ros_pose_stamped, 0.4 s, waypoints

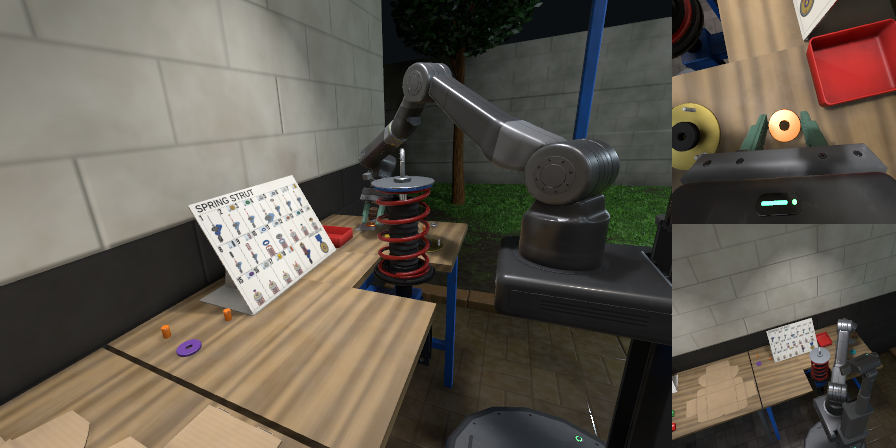R 602 -288 68, 7 49 -87, 99 -14 0, 47. Base. Camera 165 751 418, 47 -83 -30, -88 -47 -8
pose: {position: {x: 0.6022, y: -0.2883, z: 0.0681}, orientation: {x: -0.730, y: -0.634, z: -0.194, w: 0.166}}
gripper: {position: 0.0469}
base: {forward: 0.0000, left: 0.0000, turn_left: 0.000}

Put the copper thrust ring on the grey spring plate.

pose: {position: {x: 0.5290, y: -0.2165, z: 0.1935}, orientation: {x: -0.682, y: -0.685, z: -0.181, w: 0.184}}
gripper: {position: 0.0370}
base: {forward: -0.0002, left: 0.0000, turn_left: 0.000}
